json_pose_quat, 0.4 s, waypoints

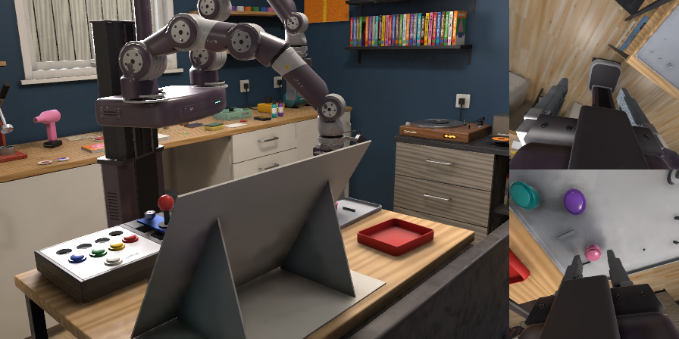R 582 -144 870, 1 0 -100, -83 56 -1, 48. L 380 191 1087, 0 0 -100, 0 -100 0, 94. Base. Camera 886 -1358 1263, -38 89 -25, 92 39 -3
{"right": {"position": [0.582, -0.144, 0.870], "rotation": [0.004, -0.470, 0.883, -0.004], "gripper": 0.048}, "left": {"position": [0.380, 0.191, 1.087], "rotation": [0.000, -1.000, 0.000, 0.001], "gripper": 0.094}, "base": [0.000, 0.000, 0.000]}

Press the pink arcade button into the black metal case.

{"right": {"position": [0.583, -0.149, 0.848]}, "left": {"rotation": [0.001, -1.000, 0.000, 0.001]}}
